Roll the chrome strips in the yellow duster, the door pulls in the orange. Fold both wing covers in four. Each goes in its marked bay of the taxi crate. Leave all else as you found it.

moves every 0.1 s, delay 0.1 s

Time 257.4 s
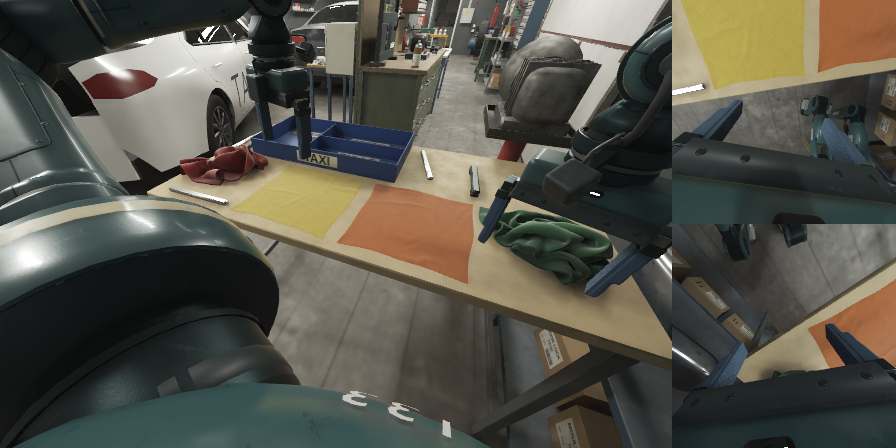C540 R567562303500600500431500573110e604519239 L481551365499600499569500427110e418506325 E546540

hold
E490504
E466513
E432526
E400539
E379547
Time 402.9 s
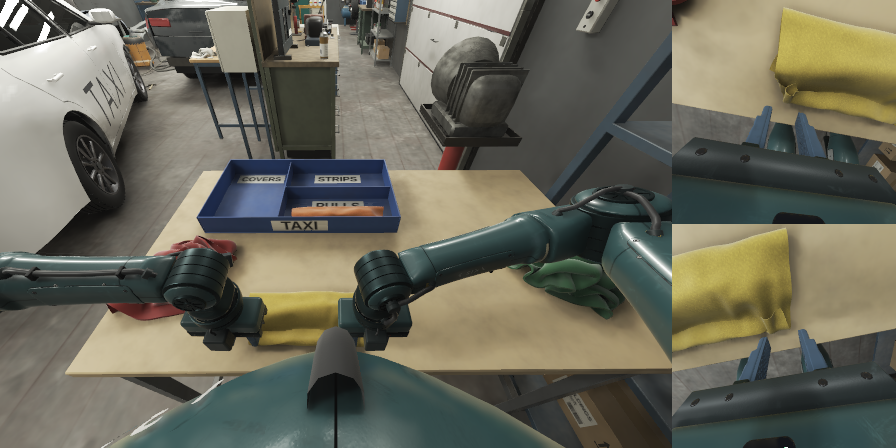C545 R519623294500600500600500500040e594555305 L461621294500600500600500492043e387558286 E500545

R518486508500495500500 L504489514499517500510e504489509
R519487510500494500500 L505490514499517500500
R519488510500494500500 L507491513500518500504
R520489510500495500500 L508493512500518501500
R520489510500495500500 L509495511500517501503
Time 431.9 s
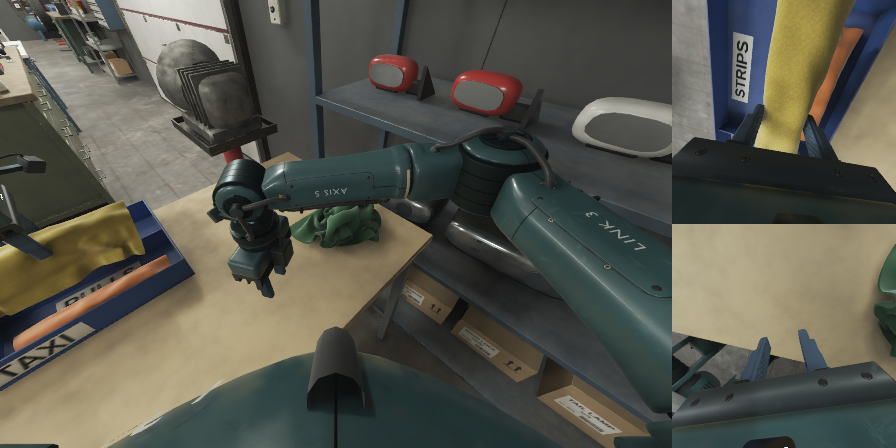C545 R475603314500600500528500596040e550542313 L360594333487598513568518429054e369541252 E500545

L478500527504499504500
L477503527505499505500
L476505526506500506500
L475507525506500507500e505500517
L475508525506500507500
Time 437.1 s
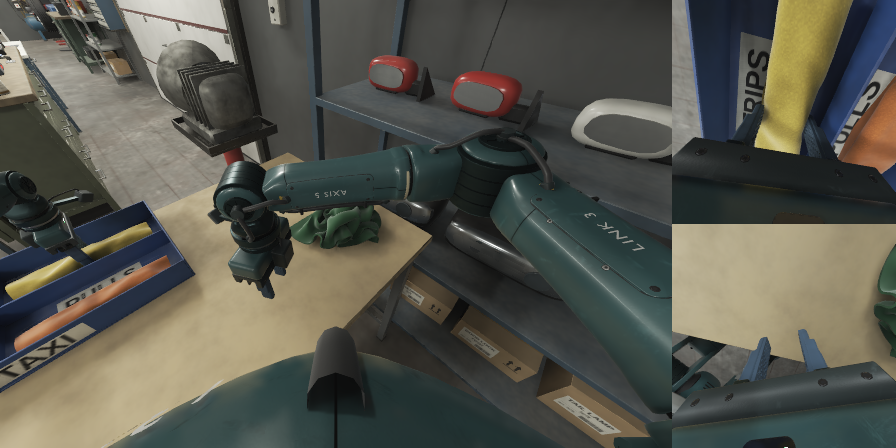C545 R475604314500600500528500596040e550542313 L347628349497600503570504428054e386556285 E500545

L502505498
hold
L500500500500500499500
hold
hold
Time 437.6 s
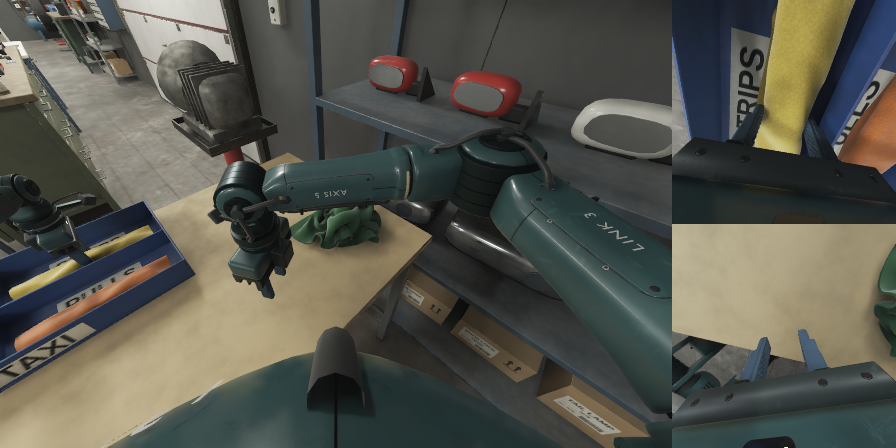C545 R475604314500600500528500596040e550542313 L347630348499600501570501428054e388557287 E500545

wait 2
L500501500
L500502500
L500502500
L500502500
L501502500
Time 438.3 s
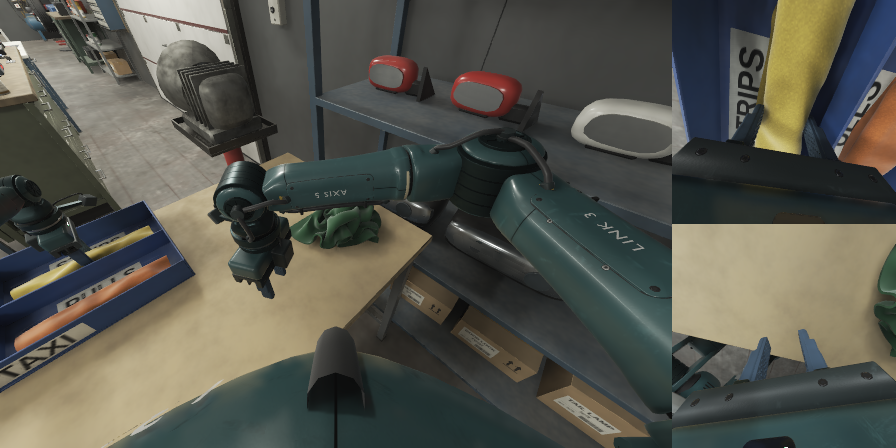C545 R475604314500600500528500596040e550542313 L347631348499600501570502428054e388557287 E500545

L501502500
L499499500
L499499500
hold
hold
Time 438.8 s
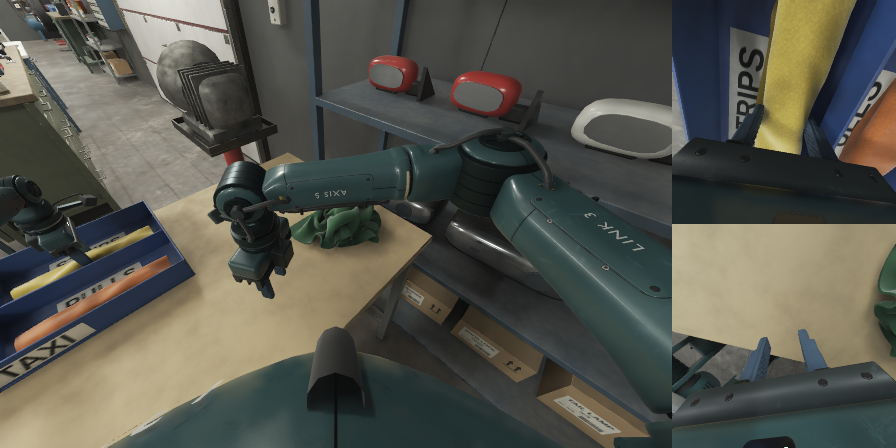C545 R475604314500600500528500596040e550542313 L347631348499600501570501428054e388558287 E500545

hold
hold
L500500500500500500512
hold
hold
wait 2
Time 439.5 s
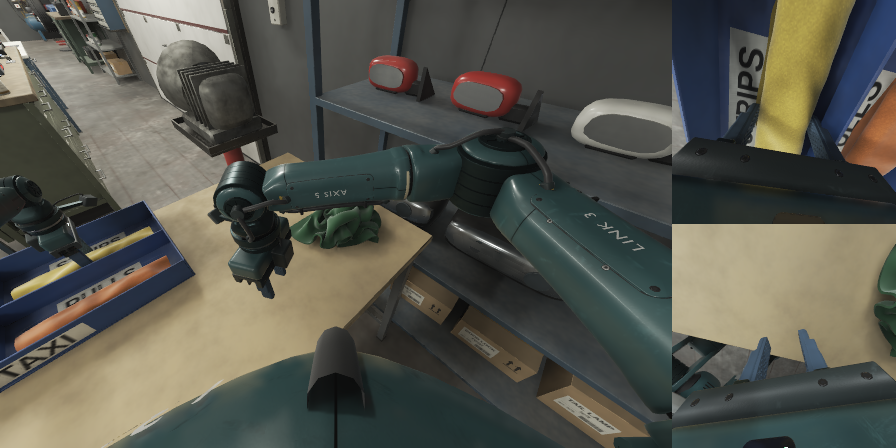C545 R475604314500600500528500596040e550542313 L347631348499600501570502428066e388558287 E500545

hold
L500493499
L500485499
L500476499
L501471499
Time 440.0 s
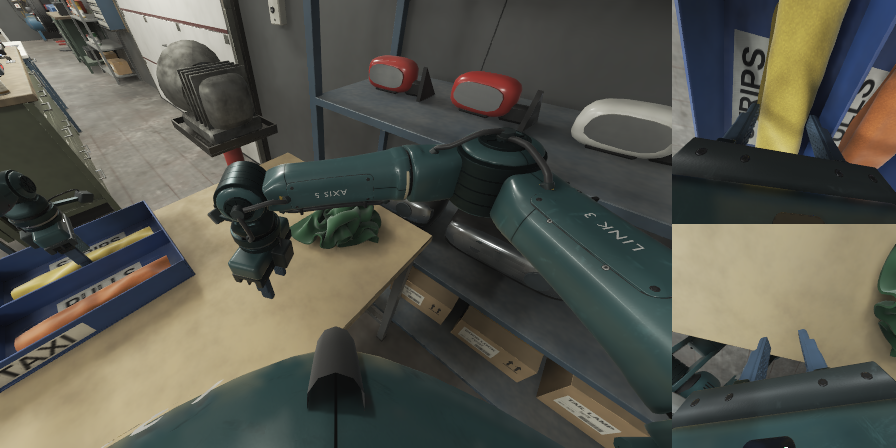C545 R475604314500600500528500596040e550542313 L347625348499600501570502428066e385555284 E500545

L500467496
L500468492500500500494
L499471486
L500474482
L500477477500500500494
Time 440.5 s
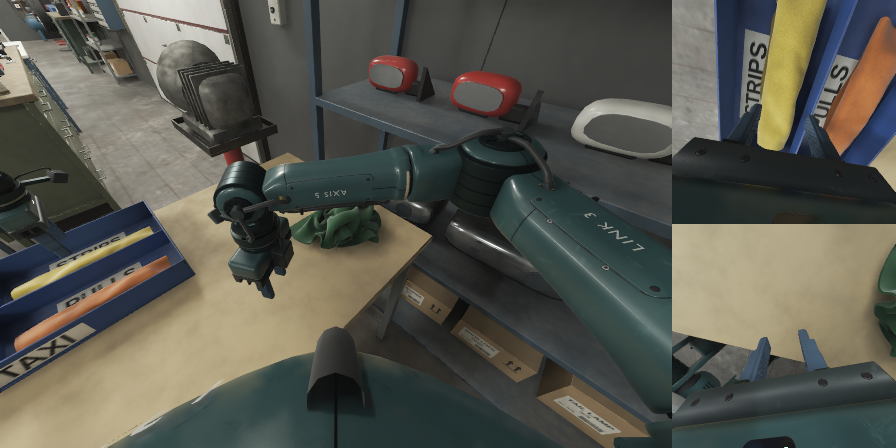C545 R475604314500600500528501596040e550542313 L347609343498600501570502428060e377548273 E500545

L500480475
L500485478500500500496
L500489484
L501495492
hold
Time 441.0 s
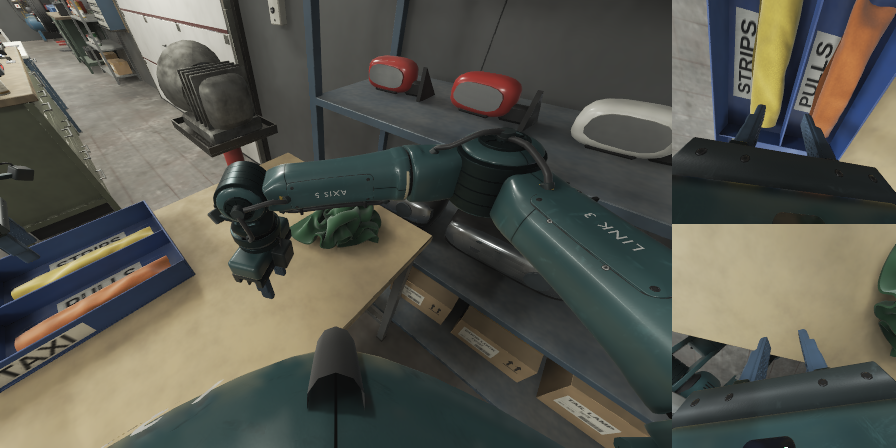C545 R475604314500600500528501596040e550542313 L347602333498600501570502428050e372545262 E500545

L500500500
hold
L501500501
R504500502500501500500 L507500503
R508500505500503500500 L514500505
R513500509500506500500 L523500508500499499500
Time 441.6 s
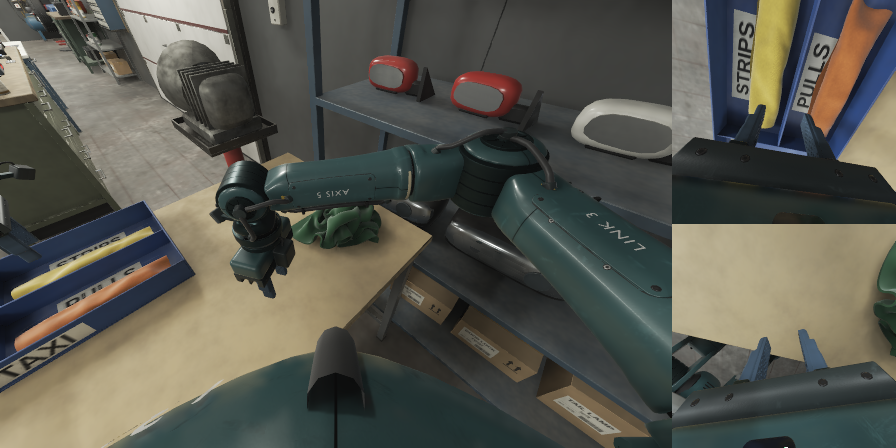C545 R476604315500600500530500595040e551542313 L350602334498600501570502428050e372545261 E500545

R517500511500508500500 L531500511
R521500514500509500500 L539500514499499500500
R524500515500510500503 L544499516499498500500e503497511
R525500516500510500500 L546499517e505498514
R525499516500510500500 L546499517500499499500
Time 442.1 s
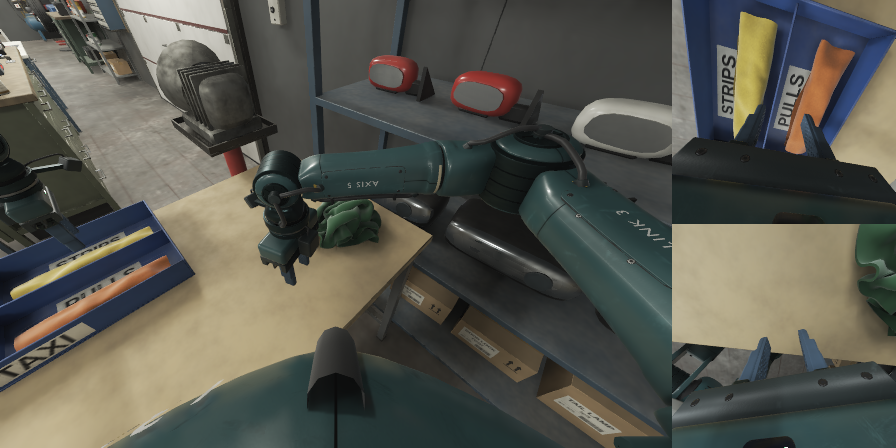C545 R486604321500600500544500590043e560542314 L368601340499600501572501430050e373544264 E500545

R524500516500511500500 L546501516500499499500
R524501516500511499500 L545500516500498500500
R524500516500510499500 L545499516
R524500516500510500500 L546499517500499499500
R523501516500511500500 L546500517499498499500
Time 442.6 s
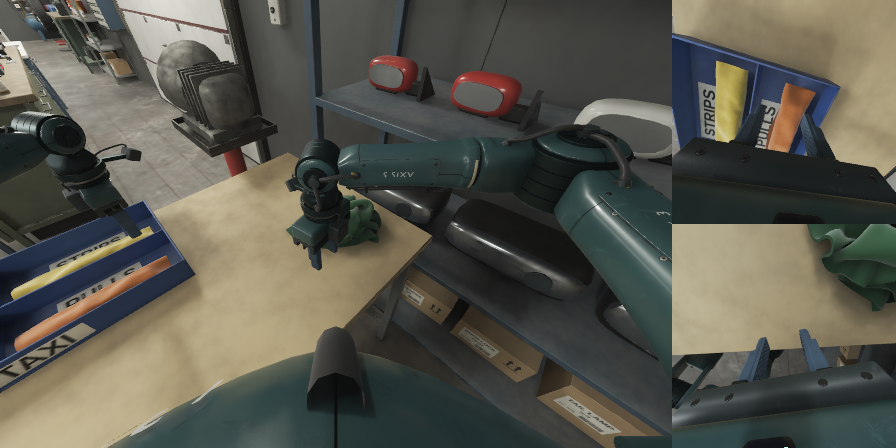C545 R499604330500600500561500579043e571542313 L393601349499600501573501432050e377546274 E500545

R522502516500511500500 L546501516e516500526
R521502516500510500500 L546502516500499499500
R520502516500510500500 L545503516500499499500
R520502517500510500500 L545506515500498499500
R521503518500510499500 L545508515
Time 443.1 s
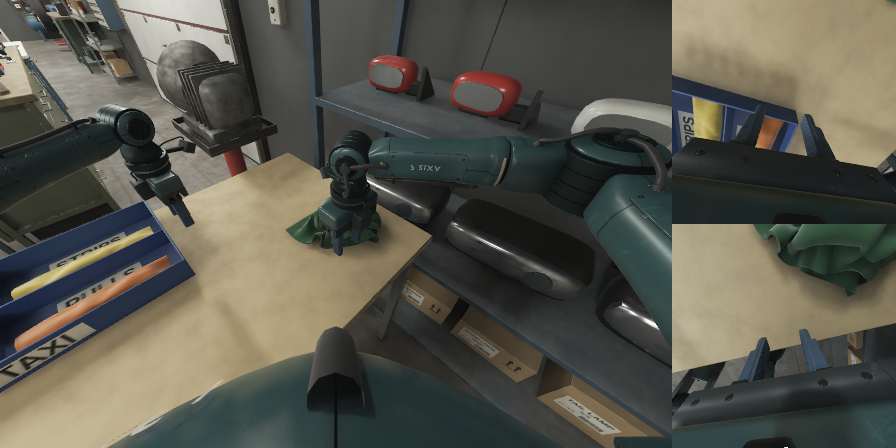C545 R512605339500600500576501565043e582542311 L421603358501600499576499434050e388548290 E500545

R521504519501510499500 L546509515500499500500
R521505520501510500500 L546510515500499500500
R520506521500510500500 L545512515500499500500
R519507521500510500500 L544513514501499500500e530503522
R518508521500511500500 L544515514501498500500
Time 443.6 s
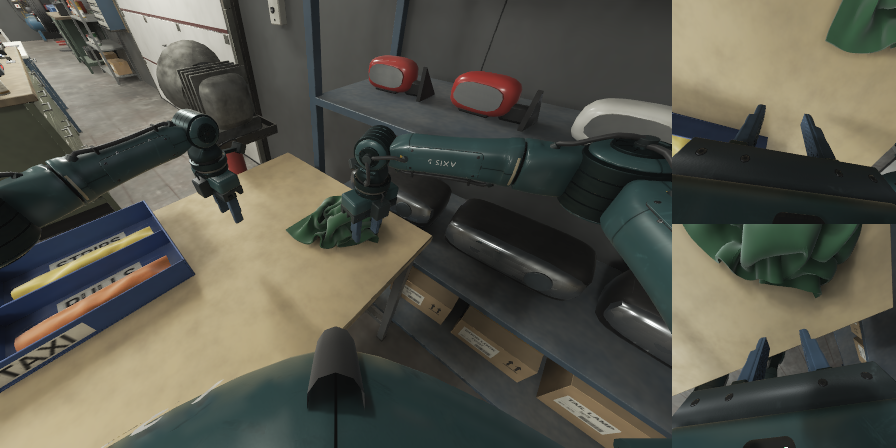C545 R522607349500600500586500551043e585543310 L443608364501600499577499436050e401551300 E500545

R518508522500511500500 L544515514
R518508522500511500500 L544516513500499500500
R517508521501510500500 L543515513500499500500
R515507519501509500500 L539513512
R513506517500508500500 L534512510500499500500
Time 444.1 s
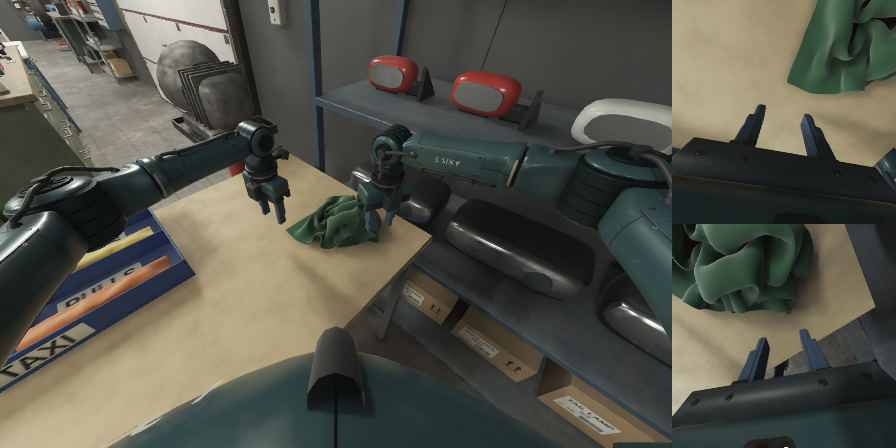C545 R532612360500600500594500533043e586546309 L466616371500600499578499438050e420555310 E500545

R510505513500506500500 L526509508
R507503508501504500500 L518506506
R503501504 L509503503
hold
hold
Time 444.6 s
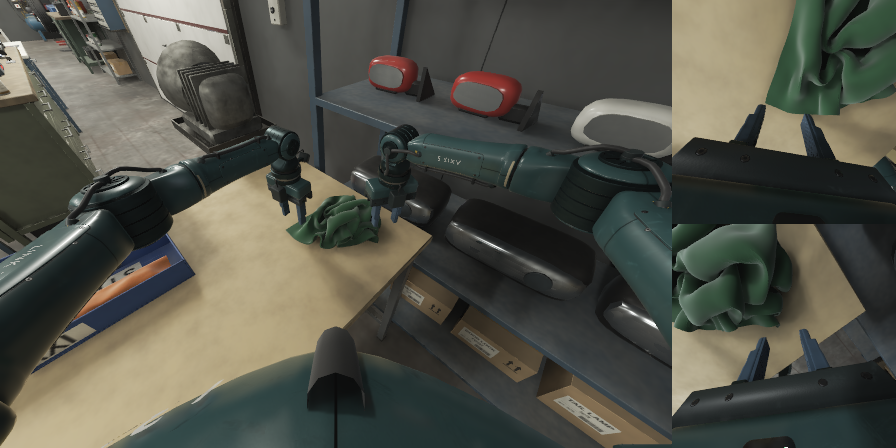C545 R536614365500600500597500525043e585547309 L476620374500600499579499438050e434557313 E500545

R500500500
hold
R500501500501498500500 L500501500
R499502499502496501500 L500502500500501500500
R499504499504493503500 L500504499500502500500
R499505499506490504500 L500505499500503500497
R499506498508487504500 L500506498500504500500
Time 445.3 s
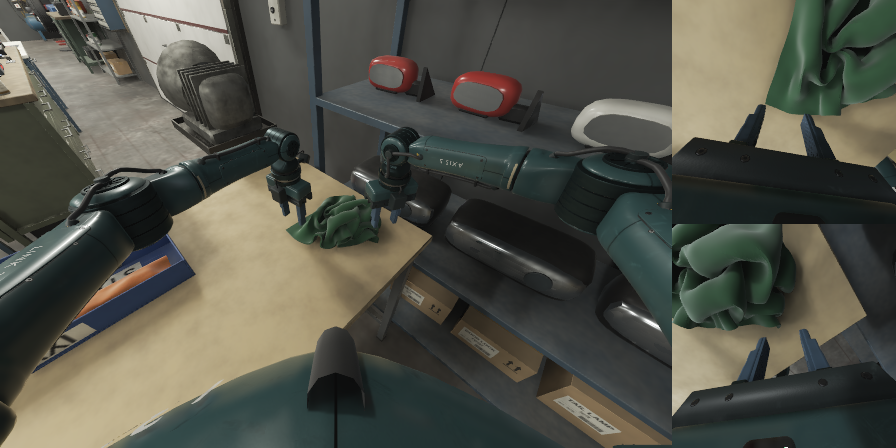C545 R535615365498600504595501531043e587548309 L476621374500600500578499437050e434557313 E500545

R499506497508486505500 L501506498501504500500
R498506497508485505500 L501507499501504500500
R498506498509485505497 L500507499500504500500
R498506498509485505500 L500508499500504500500
R498507499508486505500 L500507499500504500500
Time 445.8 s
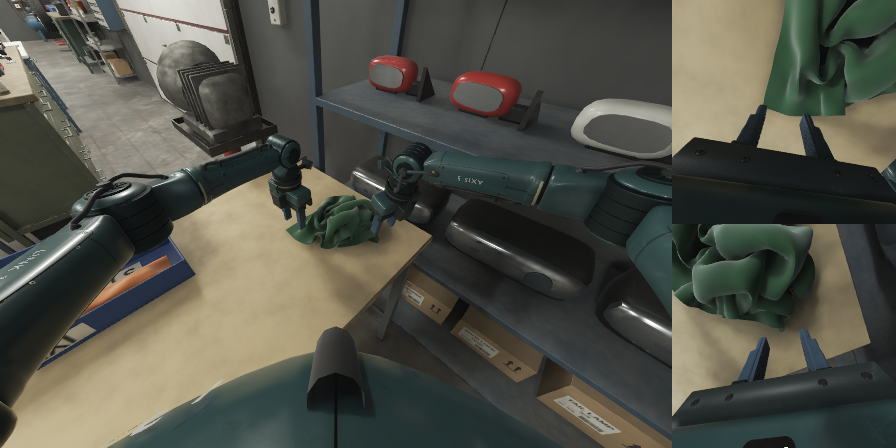C545 R535618364487598517584502554040e596550304 L477624373500600500573500432047e434559312 E500545

R497508499507488504500 L500507499500503500500
R497510500505491503500 L500507499
R497512501502495502500 L500507499500501500500
R497514503 L501507500
R496516504 L500508500
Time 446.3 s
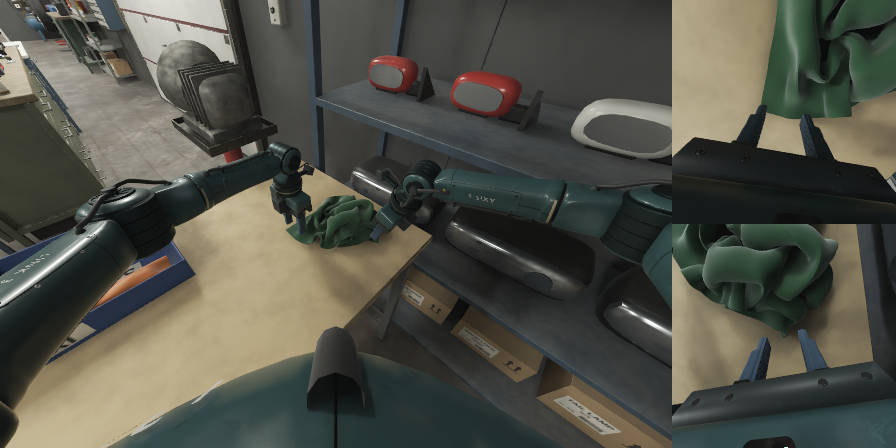C545 R533623364476594524572500570040e600555301 L477628373501600500570500428047e434561312 E500545

R496515504 L500508500
R497513503 L500506500
R497511503 L501505500
R498509502 L500504500
R499506501 L500503500
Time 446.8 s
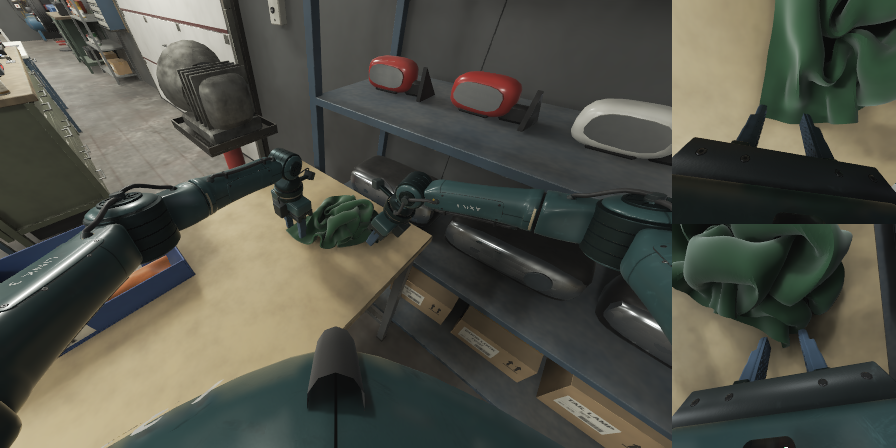C545 R531631366476594524572500570040e596558303 L477632373501600500570500428047e435563312 E500545

R499503501
hold
hold
hold
R501500498501500500497
R503500496501500500504
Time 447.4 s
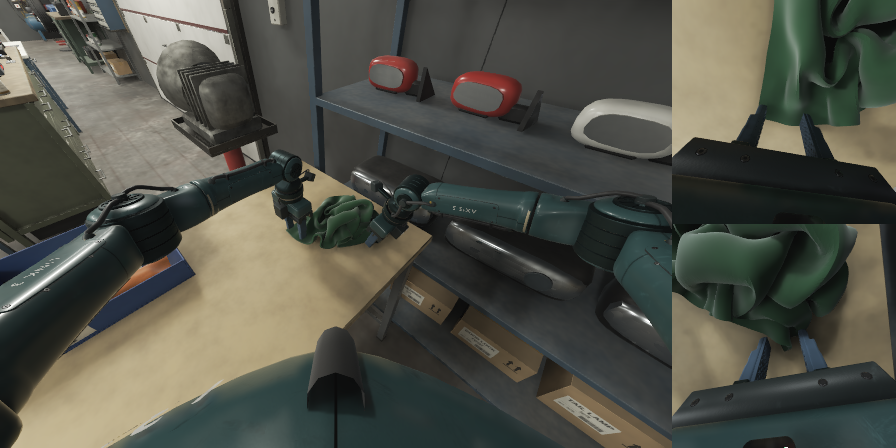C545 R531632366477594524572500570040e596559302 L477632373501600500570500428047e435563312 E500545

R502500497500500501504
R501500499
R501500500500500500500
hold
R500500500500500500495
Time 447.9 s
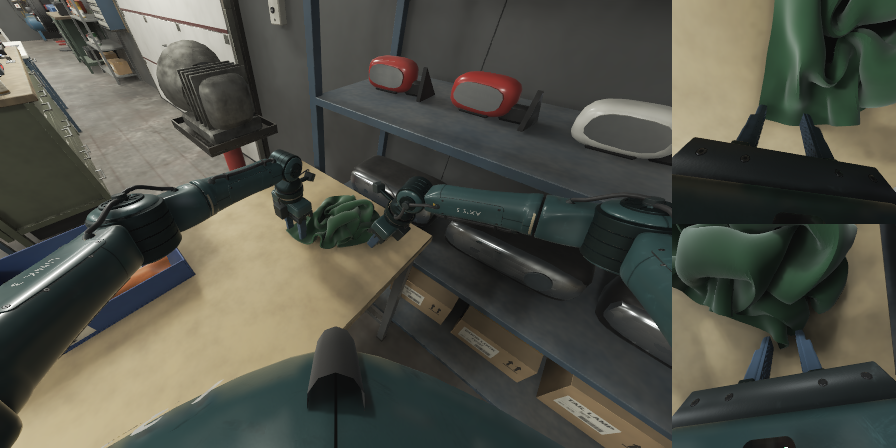C545 R532632365476594525572500570032e598559302 L477632373501600500570500428047e435563312 E500545

hold
hold
hold
R500500500500500500494
hold
hold
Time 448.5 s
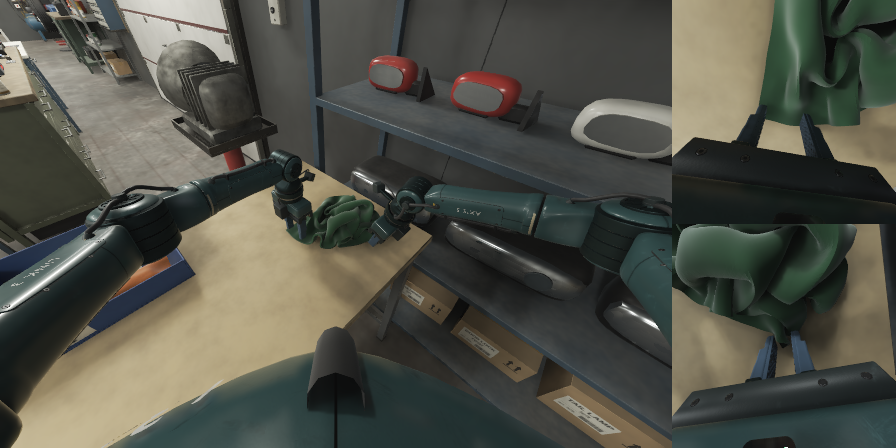C545 R532632365476594525572500570021e598559302 L477632373501600500570500428047e435563312 E500545

hold
R499500500500500500495
R499500501
R498500502500500500497
R497500503
R497500503
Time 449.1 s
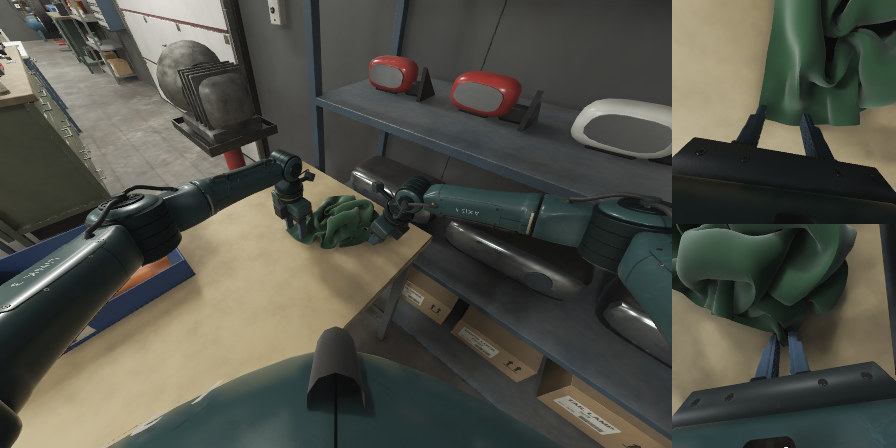C545 R531632366476594525572500570014e597559302 L477632373501600500570500428047e435563312 E500545

hold
hold
hold
R499500500500500500496
hold
hold
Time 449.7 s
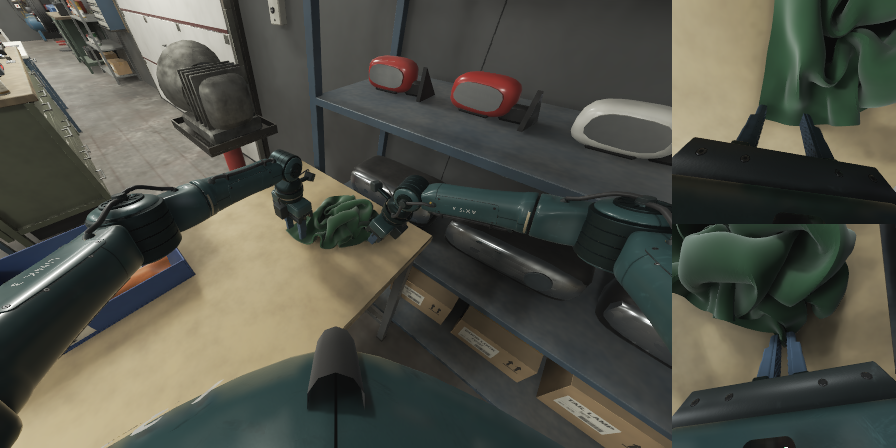C545 R530632366476594525572500570010e596559303 L477632373501600500570500428047e435563312 E500545

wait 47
R500500500500500500497
hold
hold
hold
R500500500500500500497
hold
